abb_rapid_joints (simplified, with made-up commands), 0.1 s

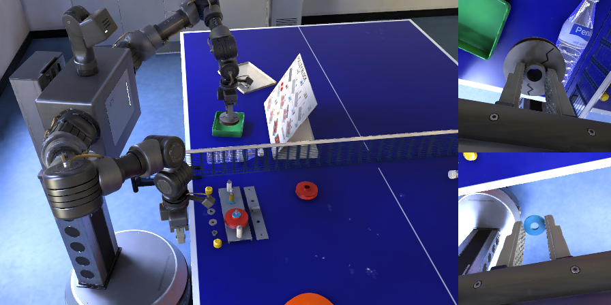R joints 133 57 -127 129 -76 17 -39, 400 -382 232, 0 0 -100, 27 -96 0, 27. L joints 119 42 -125 123 -66 10 2, 450 299 175, 0 -1 -100, 27 -96 1, 27. Torso joints 693. Camera 642 -1153 1160, -10 77 -63, 99 12 -1
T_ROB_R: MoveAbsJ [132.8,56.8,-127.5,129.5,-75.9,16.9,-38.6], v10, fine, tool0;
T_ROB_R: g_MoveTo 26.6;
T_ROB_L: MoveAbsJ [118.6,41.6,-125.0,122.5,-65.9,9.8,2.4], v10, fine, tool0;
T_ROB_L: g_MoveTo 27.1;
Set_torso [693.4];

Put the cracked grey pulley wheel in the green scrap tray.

T_ROB_R: MoveAbsJ [132.8,56.7,-127.5,129.5,-75.9,16.8,-38.5], v10, fine, tool0;
T_ROB_R: g_MoveTo 17.6;
T_ROB_L: MoveAbsJ [119.3,49.4,-128.8,121.9,-66.9,7.6,-6.3], v400, fine, tool0;
T_ROB_L: g_MoveTo 0.0;
